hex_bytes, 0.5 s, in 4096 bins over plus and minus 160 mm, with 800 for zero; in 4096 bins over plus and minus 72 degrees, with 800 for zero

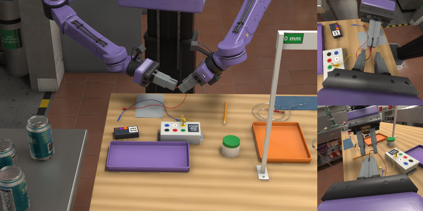R 44 870 1493, 89 26 -37, -38 0 -92, 4. L 85 863 1475, -64 72 27, 39 0 92, 28. Camera 979, 0 54 84, 100 0 0

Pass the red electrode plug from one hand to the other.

800800800800800800FFF8038058C47F880A7F9D39
